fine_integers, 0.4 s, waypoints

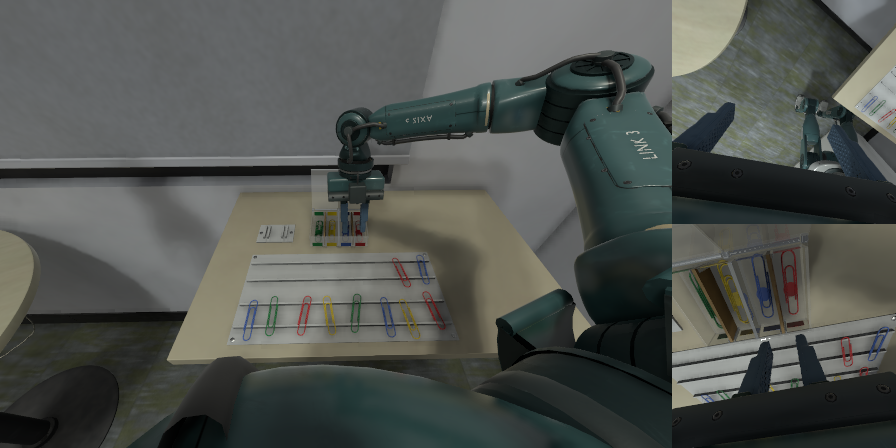R 448 -214 65, -21 7 -97, -32 -95 0, 28. L 390 395 374, 0 0 -100, 0 -100 0, 110. Base. Head -22 44. Camera 105 -31 445, 67 -27 -69, -38 -93 0
44798,-21423,6468,-30431,4979,3481,2845,38962,39486,37366,31412,19,0,11000,0,0,0,-3886,7679

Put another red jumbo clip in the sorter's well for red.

35179,-28025,4160,-28707,2791,10422,2845,38942,39483,37384,31415,17,3,11000,-1,5,2,-3864,7672
